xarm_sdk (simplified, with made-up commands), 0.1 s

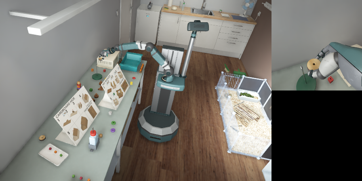R 80 -776 1018, 48 -43 -76, -67 -74 0, 27, tips 15 17 124, 15 73 125, 6 45 63. Base. Camera 1931 -46 2074, -79 -13 -60, -21 97 8
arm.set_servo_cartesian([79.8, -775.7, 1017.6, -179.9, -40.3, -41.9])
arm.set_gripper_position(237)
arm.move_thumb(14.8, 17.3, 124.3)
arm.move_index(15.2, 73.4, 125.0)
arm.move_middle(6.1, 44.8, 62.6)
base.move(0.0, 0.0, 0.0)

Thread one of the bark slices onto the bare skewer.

arm.set_servo_cartesian([82.0, -777.7, 1017.7, -179.9, -40.2, -41.7])
arm.set_gripper_position(105)
arm.move_thumb(16.3, 31.5, 122.2)
arm.move_index(16.1, 60.7, 123.0)
arm.move_middle(6.1, 44.8, 62.5)
